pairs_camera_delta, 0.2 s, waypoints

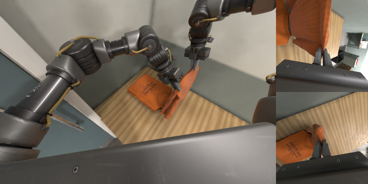R 338 -145 576, 24 69 68, 62 43 -66, 7. L 206 -18 492, 61 65 46, 49 16 -86, 7. Base. Head -8 56. Camera 761, 0 -56 -83

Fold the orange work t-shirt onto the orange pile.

R: position x=-19 y=-4 z=+20 rotation rx=+0.0 ry=+0.0 rz=-0.1 grip=-1 | L: position x=-19 y=-4 z=+20 rotation rx=-0.1 ry=-0.1 rz=-0.1 grip=-3 | base forward=+0 left=+0 turn_left=+0.0 | head pan=+0.1 tilt=+0.0
